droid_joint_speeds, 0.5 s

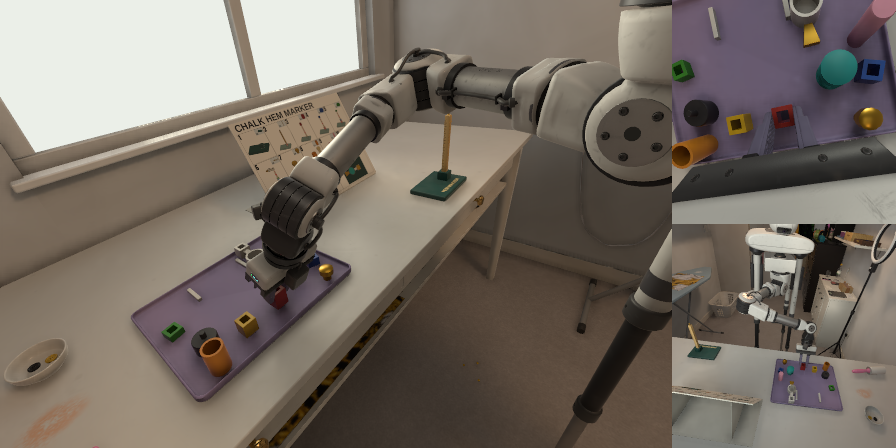R joints 40 94 -105 124 -122 79 102, 708 116 46, 43 -9 -90, -21 -98 0, 26. Torso joints 626. Base. Camera 368 419 436, 46 -72 -52, -87 -47 -11

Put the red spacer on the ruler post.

[0.50, 0.15, 0.33, 0.22, 0.43, 0.15, 0.08, 0.81, 0.000, 0.000, 0.000, 0.000]
